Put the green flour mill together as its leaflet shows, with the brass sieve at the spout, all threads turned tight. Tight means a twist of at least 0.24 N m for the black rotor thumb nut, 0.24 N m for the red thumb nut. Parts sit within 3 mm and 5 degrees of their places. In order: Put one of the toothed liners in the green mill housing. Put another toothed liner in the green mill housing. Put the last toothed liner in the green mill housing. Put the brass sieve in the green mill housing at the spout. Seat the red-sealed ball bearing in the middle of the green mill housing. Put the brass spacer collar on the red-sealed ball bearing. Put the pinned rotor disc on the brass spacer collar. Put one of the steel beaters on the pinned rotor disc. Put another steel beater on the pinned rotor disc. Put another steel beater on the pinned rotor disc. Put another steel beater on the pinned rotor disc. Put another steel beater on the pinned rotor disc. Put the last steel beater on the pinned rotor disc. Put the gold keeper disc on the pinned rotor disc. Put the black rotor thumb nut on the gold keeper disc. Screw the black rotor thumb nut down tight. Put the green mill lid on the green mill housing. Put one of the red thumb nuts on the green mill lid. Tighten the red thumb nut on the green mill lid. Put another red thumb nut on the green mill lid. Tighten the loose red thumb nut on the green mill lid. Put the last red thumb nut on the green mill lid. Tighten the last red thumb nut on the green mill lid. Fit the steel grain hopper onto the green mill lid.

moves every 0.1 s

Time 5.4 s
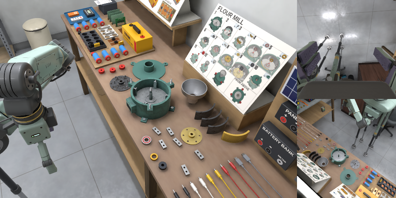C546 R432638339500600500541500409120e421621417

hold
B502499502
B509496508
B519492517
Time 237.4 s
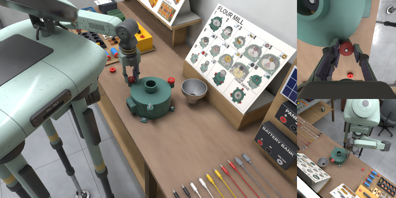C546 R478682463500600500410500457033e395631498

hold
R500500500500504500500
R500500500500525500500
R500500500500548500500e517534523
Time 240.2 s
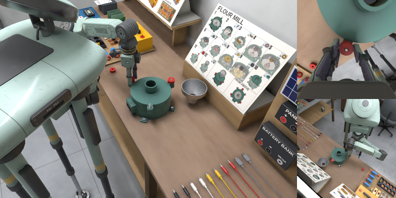C546 R478683463500600500478500402032e406651510

R500500499500504500500
R500500499500503500500
hold
R500500499500502500500
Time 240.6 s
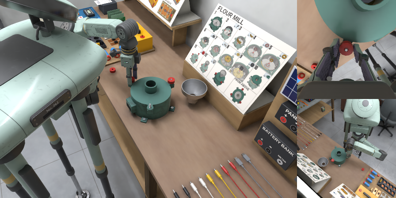C546 R478683463500600500476500403032e407651510

hold
hold
R500500499500501500510
hold
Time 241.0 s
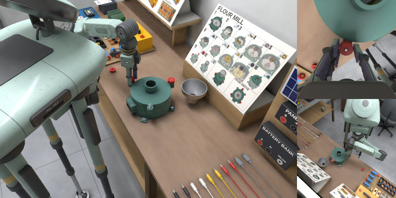C546 R478683463500600500475500403036e407651510

hold
hold
R500496500
R500488500
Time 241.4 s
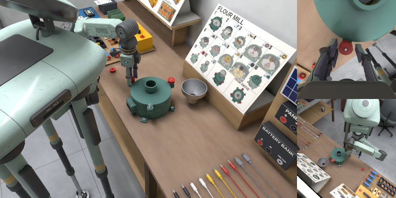C546 R478681463500600500475500403042e407651510

R499482502500499500506
R498480504500498500500
R495484508499490500500e488489493
R492491514500478500500e469479483
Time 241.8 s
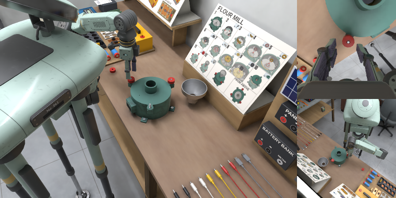C546 R476674465500600500485500401048e405647509

R488498520500467500500e456474473
R485501525500459500500e454479470
R483505528500456500500e458488472
R481510531500456500500e462494473
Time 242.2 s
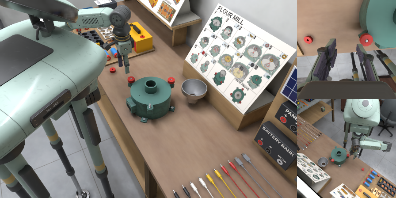C546 R470675476500600500544500410048e387639497

R481513531500456500500e466495473
R483514528501455500500e471493474
R484514526501454500500e478496479
R485514525501453500500e481496480
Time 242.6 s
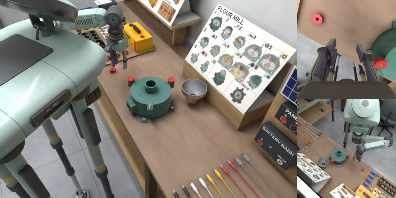C546 R462681489500600500591500459048e375637487

R486513524500454500500e485491479
R486513523500454500500e487493482
R485513523501453500500e489500488
R485513524501454500500e490509495
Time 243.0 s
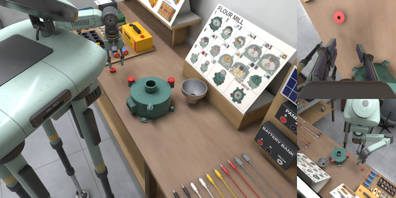C546 R456687499500600500597500526048e369635480

R485514525501454500500e491505493
R484515526501456500500e492506494
R486515523500463500500e493512498
R490514517500473500500e495510500
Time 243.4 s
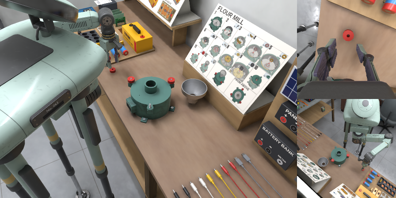C546 R450694509500600499565501576048e366639478

R494513511501485500500
R497513505501494500500
R498512502
R500506501
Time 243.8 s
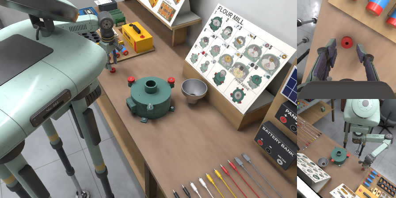C546 R449699511500600500557500582048e365641478

hold
hold
hold
R500508500
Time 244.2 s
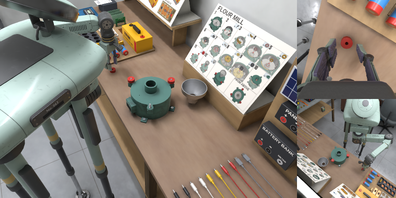C546 R449699511500600500558500582048e365641478

R499515500
R499519500
R500517500500500500460
R500510500500500500460
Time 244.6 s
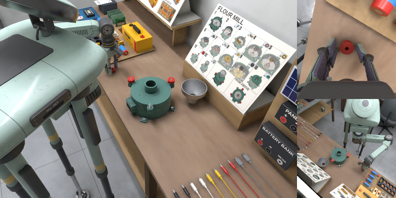C546 R449707511500600500558500582047e364644479

R500504500500500500460
R500500500500500500460
R500500500500500500462
hold
